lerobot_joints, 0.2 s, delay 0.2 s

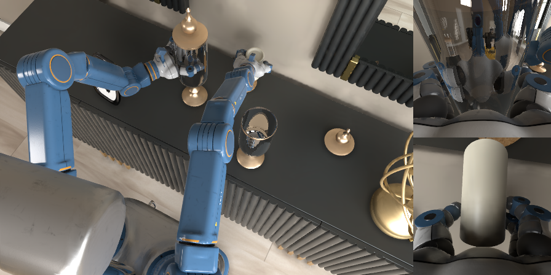R joints -25 86 -36 47 -9 3 -60, 791 10 983, 81 9 -58, -10 99 0, 57, tips 0 -39 115, 15 42 117, -15 39 117. L joints 26 50 6 101 -63 -59 97, 640 184 1093, 83 -56 0, -56 -83 1, 95, tips 0 59 117, 15 -59 118, -15 -59 118. Torso joints 279. Camera 40 -218 2052, 35 20 -91, 47 -88 -1
{"right_j1.pos": -25.2, "right_j2.pos": 86.2, "right_j3.pos": -35.7, "right_j4.pos": 47.2, "right_j5.pos": -9.2, "right_j6.pos": 2.6, "right_j7.pos": -59.6, "right_grip.pos": 50, "right_thumb_x.pos": 0.0, "right_thumb_y.pos": -39.1, "right_thumb_z.pos": 115.4, "right_index_x.pos": 15.4, "right_index_y.pos": 41.6, "right_index_z.pos": 117.3, "right_middle_x.pos": -15.2, "right_middle_y.pos": 39.4, "right_middle_z.pos": 117.0, "left_j1.pos": 25.6, "left_j2.pos": 50.4, "left_j3.pos": 6.5, "left_j4.pos": 101.0, "left_j5.pos": -63.3, "left_j6.pos": -59.5, "left_j7.pos": 96.9, "left_grip.pos": 83, "left_thumb_x.pos": 0.0, "left_thumb_y.pos": 58.5, "left_thumb_z.pos": 116.5, "left_index_x.pos": 15.0, "left_index_y.pos": -59.2, "left_index_z.pos": 117.9, "left_middle_x.pos": -15.4, "left_middle_y.pos": -59.2, "left_middle_z.pos": 117.9, "t1.pos": 279.2}

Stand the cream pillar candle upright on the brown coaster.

{"right_j1.pos": -26.2, "right_j2.pos": 94.4, "right_j3.pos": -42.7, "right_j4.pos": 40.0, "right_j5.pos": -5.5, "right_j6.pos": 3.8, "right_j7.pos": -53.8, "right_grip.pos": 37, "right_thumb_x.pos": 0.0, "right_thumb_y.pos": -15.1, "right_thumb_z.pos": 106.5, "right_index_x.pos": 14.3, "right_index_y.pos": 19.5, "right_index_z.pos": 111.2, "right_middle_x.pos": -16.4, "right_middle_y.pos": 19.6, "right_middle_z.pos": 111.1, "left_j1.pos": 25.5, "left_j2.pos": 50.5, "left_j3.pos": 6.5, "left_j4.pos": 100.9, "left_j5.pos": -63.3, "left_j6.pos": -59.6, "left_j7.pos": 96.5, "left_grip.pos": 70, "left_thumb_x.pos": 0.0, "left_thumb_y.pos": 32.0, "left_thumb_z.pos": 116.1, "left_index_x.pos": 15.7, "left_index_y.pos": -34.9, "left_index_z.pos": 117.9, "left_middle_x.pos": -14.0, "left_middle_y.pos": -35.3, "left_middle_z.pos": 117.9, "t1.pos": 279.3}
